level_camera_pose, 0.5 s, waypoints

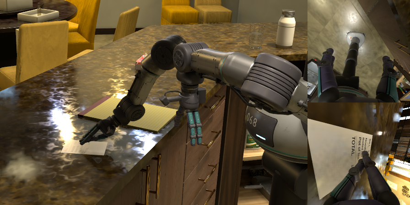R -169 666 1394, -76 63 -17, -61 -78 -13, 0, tips 0 13 95, 8 12 104, -8 12 104. L 93 460 1038, 0 100 0, -38 0 93, 83, tips 0 50 96, 8 -49 97, -8 -49 97. Camera 681, 2 35 93, 100 -5 0
R458666598424563483439422487000t500500500i500500500m500500500 L523615510500600500462500593083t500500500i500500500m500500500

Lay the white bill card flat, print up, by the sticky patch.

R458670598424563484439422487000t500510493i500495497m500495499
